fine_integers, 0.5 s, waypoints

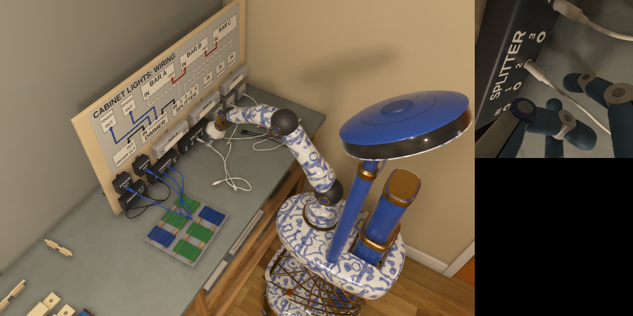R 689 -38 67, 53 1 -85, -85 0 -53, 29, tips 0 29 103, 17 10 147, -16 10 147. Base. Camera -140 899 1360, 38 -54 -76, -82 -57 0
68903,-3760,6696,-19054,18974,-5349,2866,0,2863,10260,1677,956,14657,-1628,990,14685,0,0,0

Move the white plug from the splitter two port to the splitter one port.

70443,-3712,4501,-19050,18973,-5348,2840,0,2859,10261,1640,1011,14664,-1642,994,14602,1,-3,-1
